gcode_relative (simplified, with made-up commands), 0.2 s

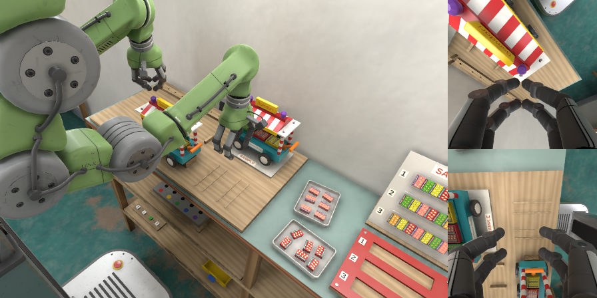R 463 -221 168, 0 1 -100, -100 -3 0, 51, tips 19 -33 146, 18 33 147, -18 34 147, -18 -33 147. L 437 92 249, 22 22 -95, -73 68 -1, 2, tips 18 6 146, 18 -12 147, -18 -9 146, -18 7 147. Base. Camera -24 -585 732, 56 46 -69, 66 -75 4

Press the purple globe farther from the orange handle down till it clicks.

T1 G91 G1 X-0.4 Y0.1 Z0.2 A0.0 B0.0 C0.0 S50.5
T2 G91 G1 X3.2 Y13.4 Z15.3 A0.3 B-1.2 C0.0 S31.7
T2 M100 (thumb) 0.4 12.4 -0.1
T2 M100 (index) 0.0 -11.2 -0.4
T2 M100 (middle) 0.0 -11.6 0.0
T2 M100 (ring) 0.0 11.2 0.0
